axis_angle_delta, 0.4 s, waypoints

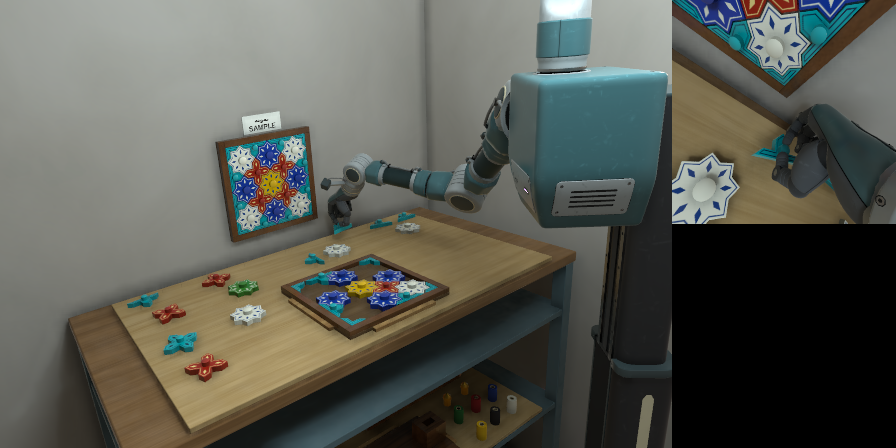R 499 -637 59, 0 0 -100, 63 -78 0, 3, tips 18 33 106, 18 60 108, 6 43 67, -10 40 59, -21 39 54. Base. Camera 292 830 580, 14 -93 -33, -99 -12 -8

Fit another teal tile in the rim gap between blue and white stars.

position: -4.5 7.2 1.7; rotation: 0.00 -0.01 1.00 18.1; gripper: 0.0; thumb: 0.1 0.5 -0.3; index: 0.1 -0.6 -0.3; middle: 0.0 0.1 -0.2; ring: -0.1 0.2 -0.2; little: 0.0 0.2 -0.2
base: 0.0 0.0 0.0
